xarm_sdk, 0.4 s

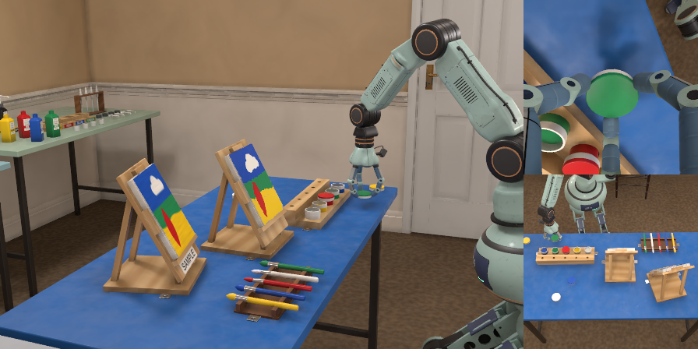R 340 -308 48, 0 0 -100, -25 97 0, 47, tips 0 -30 146, 28 16 146, -28 17 146. Base. Camera 427 1634 608, 12 -96 -25, -99 -12 -1
arm.set_servo_cartesian([339.9, -308.4, 47.7, 180.0, -0.3, -165.4])
arm.set_gripper_position(281)
arm.move_thumb(0.0, -29.9, 146.3)
arm.move_index(27.7, 16.2, 146.5)
arm.move_middle(-28.0, 16.5, 146.2)
base.move(0.0, 0.0, 0.0)

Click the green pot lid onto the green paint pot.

arm.set_servo_cartesian([381.5, -307.6, 86.1, 181.6, 1.1, -164.3])
arm.set_gripper_position(192)
arm.move_thumb(0.0, -21.5, 143.9)
arm.move_index(17.0, 10.2, 143.0)
arm.move_middle(-17.4, 10.3, 142.9)
base.move(0.2, 0.0, 0.0)
